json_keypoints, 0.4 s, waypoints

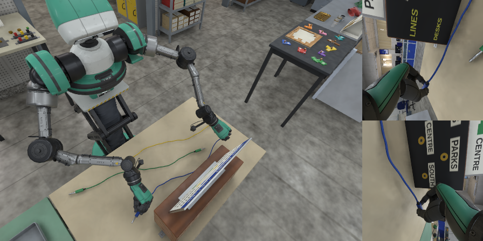R 613 -230 56, 24 -60 -77, 93 38 -1, 3, tips 15 33 124, 16 58 126, 6 44 66, -10 40 59, -21 40 53. L 640 354 76, 17 61 -78, -96 26 -1, 2, tips 15 -33 125, 16 -57 126, 6 -44 65, -10 -40 58, -21 -40 52. Base. Camera 843 -329 991, -38 49 -78, 71 70 9
{"right": {"points": [584.7, -158.2, 147.6, 602.5, -234.3, 55.8, 623.4, -225.8, 55.6], "thumb": [14.9, 33.3, 124.4], "index": [16.1, 57.9, 125.6], "middle": [6.3, 43.8, 65.9], "ring": [-9.7, 40.0, 58.8], "little": [-21.3, 39.8, 53.4]}, "left": {"points": [618.8, 281.5, 169.5, 629.1, 357.0, 76.1, 650.4, 351.2, 76.4], "thumb": [15.4, -33.5, 124.5], "index": [16.2, -57.4, 126.1], "middle": [6.1, -43.6, 65.4], "ring": [-9.6, -40.2, 58.1], "little": [-20.9, -39.9, 52.4]}, "base": [0.0, 0.0, 0.000]}

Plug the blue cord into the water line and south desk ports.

{"right": {"points": [556.5, -157.0, 166.9, 597.3, -222.3, 74.4, 612.8, -209.5, 74.3], "thumb": [16.0, 42.7, 121.3], "index": [17.0, 49.8, 122.4], "middle": [6.3, 44.8, 64.8], "ring": [-9.8, 40.9, 58.0], "little": [-21.1, 40.5, 52.6]}, "left": {"points": [586.1, 251.4, 213.3, 620.2, 318.9, 119.6, 636.9, 308.0, 119.9], "thumb": [17.4, -48.7, 119.5], "index": [18.8, -42.3, 121.1], "middle": [6.1, -44.5, 64.2], "ring": [-10.4, -41.0, 57.3], "little": [-21.3, -41.5, 50.9]}}
